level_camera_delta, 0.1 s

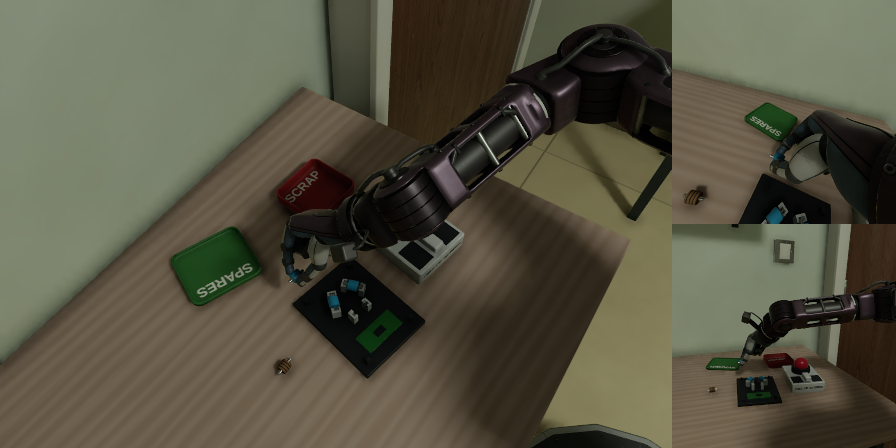R -78 603 350, -35 88 -32, -68 -1 73, 3, tips 13 28 104, 13 48 105, 6 37 53, -9 36 47, -18 35 43. Base. Camera 664, -4 82 57, 100 4 0

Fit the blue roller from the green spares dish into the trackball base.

R550502485500500499498t501516495i503486494m500500500r500500500l500500500 B500500500
